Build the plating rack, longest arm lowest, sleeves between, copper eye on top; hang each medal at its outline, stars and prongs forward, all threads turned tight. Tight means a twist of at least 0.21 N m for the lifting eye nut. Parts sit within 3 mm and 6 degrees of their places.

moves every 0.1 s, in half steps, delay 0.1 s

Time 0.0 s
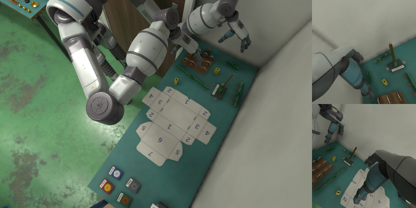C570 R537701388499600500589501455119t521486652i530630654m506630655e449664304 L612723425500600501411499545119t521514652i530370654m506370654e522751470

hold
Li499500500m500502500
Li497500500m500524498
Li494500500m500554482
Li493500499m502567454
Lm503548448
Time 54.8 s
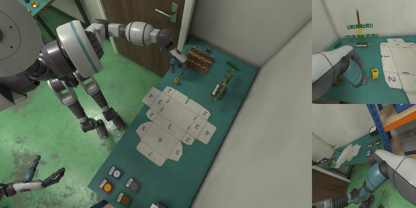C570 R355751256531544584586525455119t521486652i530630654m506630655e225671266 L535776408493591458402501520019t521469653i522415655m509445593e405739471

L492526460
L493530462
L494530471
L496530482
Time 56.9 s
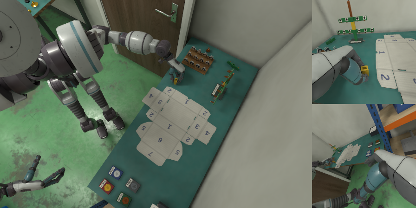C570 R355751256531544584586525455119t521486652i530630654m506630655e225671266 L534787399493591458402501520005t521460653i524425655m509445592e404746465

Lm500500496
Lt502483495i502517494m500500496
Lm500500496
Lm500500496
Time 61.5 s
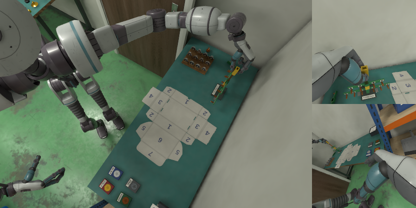C570 R355751256531544584586525455119t521486652i530630654m506630655e225671266 L611722380482590461411501545004t521460653i524426655m509445579e499708458

L500516500
L500508500
hold
hold
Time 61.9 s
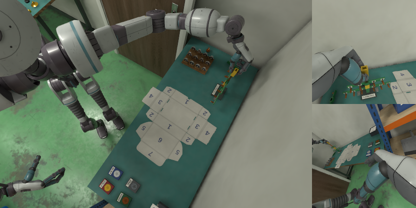C570 R355751256531544584586525455119t521486652i530630654m506630655e225671266 L611725380482590461411501545004t521460653i524426655m509445579e499709458

L500510500t503482495m500499499
L500524500
L500546500
L500562500
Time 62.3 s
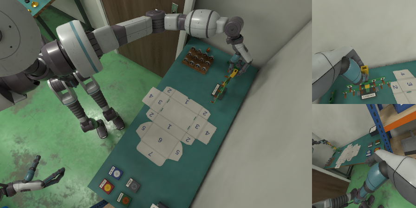C570 R355751256531544584586525455119t521486652i530630654m506630655e225671266 L611728380482590461411501545004t521459653i524426655m509444579e498710458

L500566500e488516503
L500556500
L500538500
L500522500500498500500t502487496i502513496
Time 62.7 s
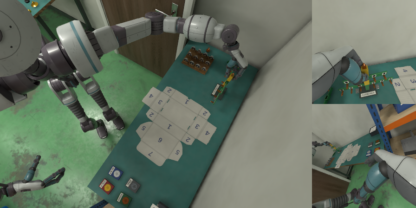C570 R355751256531544584586525455119t521486652i530630654m506630655e225671266 L611741380481590461411501545004t521459653i524426655m509444579e496713458

Lt501496499i501504499
L498504501t500501500i500499500
hold
Lt500501500
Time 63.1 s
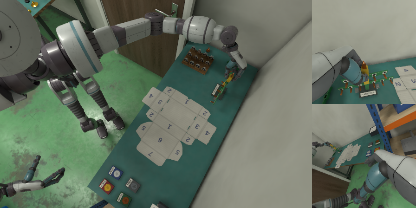C570 R355751256531544584586525455119t521486652i530630654m506630655e225671266 L611743380482590461410501544006t522461653i524424655m509444579e495715458

Lt500501500i500499500
Lt500503500i499497500
Lt500507500i499493500m500502503
Lt500506500i499493500m500501504
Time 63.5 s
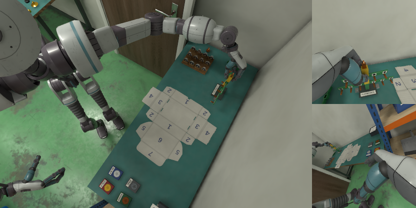C570 R355751256531544584586525455119t521486652i530630654m506630655e225671266 L611743380482590461410501544010t521463653i523422655m509444579e495715458

Lt500503500i499496500m500501509
Li500499500
Lm500500503
Lm499500503
